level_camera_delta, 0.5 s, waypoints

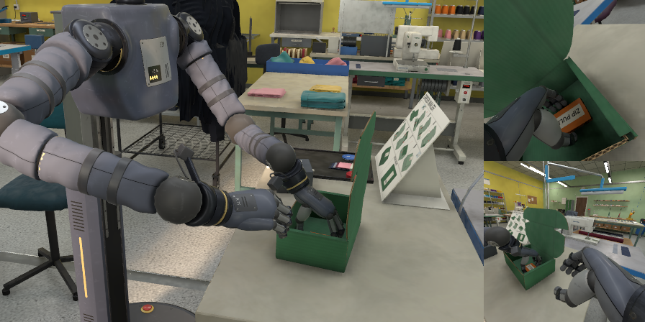R 48 409 802, 22 75 62, 94 -32 5, 34, tips 15 22 124, 21 71 125, 4 72 125, -12 72 122, -27 74 109. L 193 571 1022, 0 100 0, -93 0 36, 59, tips 14 -10 125, 21 -83 126, 4 -84 125, -12 -84 122, -27 -83 110. Base. Camera 591, 1 34 94, 100 -2 0

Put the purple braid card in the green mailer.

R500500500500500500499t500500500i500500500m500499500r500501500l500500500 L500442501500500500503t501502500i500497500m500498500r500497500l500494499 B500500500
